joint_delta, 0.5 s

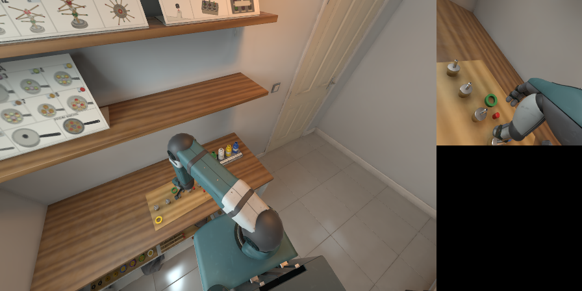R joints -29 69 107 -33 0, 499 256 121, 0 0 -100, 87 48 0, 55, tips 15 12 124, 21 82 126, 4 82 126. Torso joints 931. Base. Camera 13 148 1059, 61 -21 -76, -33 -94 0

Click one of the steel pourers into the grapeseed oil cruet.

R464552456491505501t500500500i500500500m500500500 B500500500
